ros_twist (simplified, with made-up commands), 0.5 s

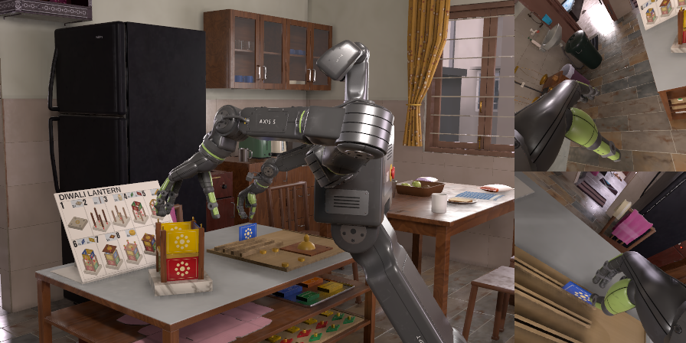R 524 -593 114, 0 1 -100, 93 -38 0, 17, tips 15 31 124, 24 63 126, 6 63 125, -10 40 66, -21 39 60. L 313 398 326, 1 0 -100, -100 0 -1, 96, tips 15 12 123, 21 -106 124, 4 -106 125, -13 -107 122, -28 -104 102. Base. Camera -218 1554 574, 31 -94 -12, -95 -31 1

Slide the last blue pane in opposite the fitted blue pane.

right_twist: {linear: {x: 0.001, y: -0.004, z: -0.012}, angular: {x: 0.00, y: 0.00, z: -0.01}}
right_gripper: {position: 0.017}
right_thumb: {thumb_x: 0.000, thumb_y: 0.000, thumb_z: 0.000}
right_index: {index_x: 0.000, index_y: 0.000, index_z: 0.000}
right_middle: {middle_x: 0.000, middle_y: 0.000, middle_z: 0.000}
right_ring: {ring_x: 0.000, ring_y: 0.000, ring_z: 0.000}
right_little: {little_x: 0.000, little_y: 0.000, little_z: 0.000}
left_twist: {linear: {x: 0.000, y: 0.001, z: 0.000}, angular: {x: 0.00, y: 0.00, z: 0.00}}
left_gripper: {position: 0.096}
left_thumb: {thumb_x: 0.000, thumb_y: 0.000, thumb_z: 0.000}
left_index: {index_x: 0.000, index_y: 0.000, index_z: 0.000}
left_middle: {middle_x: 0.000, middle_y: 0.000, middle_z: 0.000}
left_ring: {ring_x: 0.000, ring_y: 0.000, ring_z: 0.000}
left_little: {little_x: 0.000, little_y: 0.000, little_z: 0.000}
cmd_vel: {linear: {x: 0.000, y: 0.000}, angular: {z: 0.000}}
